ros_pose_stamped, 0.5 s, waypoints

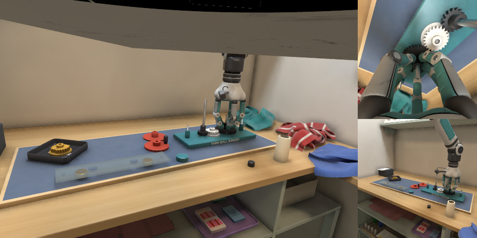R 724 -54 61, 0 0 -100, 100 9 0, 18, tips 0 -19 146, 18 -6 148, 10 13 147, -10 13 146, -18 -6 148. Camera -28 181 289, 96 -8 -27, -7 -100 5
pose: {position: {x: 0.7239, y: -0.0541, z: 0.0614}, orientation: {x: 0.674, y: 0.739, z: 0.001, w: 0.001}}
gripper: {position: 0.0183}
thumb: {thumb_x: 0.0000, thumb_y: -0.0185, thumb_z: 0.1460}
index: {index_x: 0.0181, index_y: -0.0062, index_z: 0.1483}
middle: {middle_x: 0.0100, middle_y: 0.0129, middle_z: 0.1466}
ring: {ring_x: -0.0099, ring_y: 0.0133, ring_z: 0.1461}
little: {little_x: -0.0177, little_y: -0.0058, little_z: 0.1479}

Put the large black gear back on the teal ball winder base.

pose: {position: {x: 0.7238, y: -0.0541, z: 0.0613}, orientation: {x: 0.674, y: 0.739, z: 0.001, w: 0.001}}
gripper: {position: 0.0315}
thumb: {thumb_x: 0.0000, thumb_y: -0.0237, thumb_z: 0.1460}
index: {index_x: 0.0286, index_y: -0.0093, index_z: 0.1515}
middle: {middle_x: 0.0143, middle_y: 0.0186, middle_z: 0.1475}
ring: {ring_x: -0.0141, ring_y: 0.0199, ring_z: 0.1470}
little: {little_x: -0.0293, little_y: -0.0092, little_z: 0.1514}
